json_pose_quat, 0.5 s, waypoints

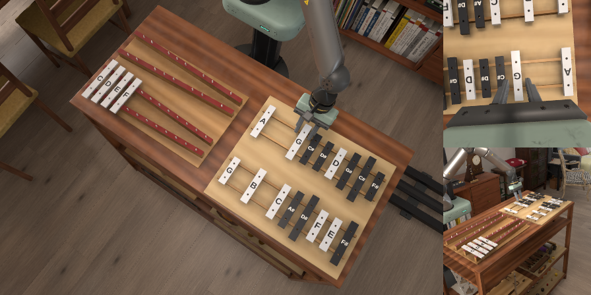R 436 450 929, 34 2 -94, 4 -100 0, 35. Base. Camera 900 503 1942, -26 -21 -94, -59 81 -2
{"arm": {"position": [0.436, 0.450, 0.929], "rotation": [0.005, -0.985, -0.020, -0.171], "gripper": 0.035}, "base": [0.000, 0.000, 0.000]}

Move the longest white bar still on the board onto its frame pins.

{"arm": {"position": [0.453, 0.449, 0.886]}}
